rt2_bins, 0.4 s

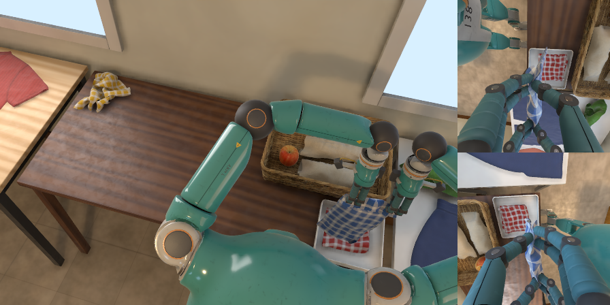R 330 -272 1097, -12 -1 -99, -99 0 12, 0, tips 0 -9 146, 12 7 147, -12 7 148. L 329 -163 1099, -12 0 -99, 99 -1 -12, 0, tips 0 4 146, 12 -9 147, -12 -10 148. Base. Camera -286 33 2050, 56 15 -81, 28 -96 2

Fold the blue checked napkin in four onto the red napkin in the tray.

0 128 128 128 128 128 128 254 128 128 128 128 128 128 128 128 128 128 128 128 128 128 128 255 128 128 128 128 128 128 128 128 128 127 124 128
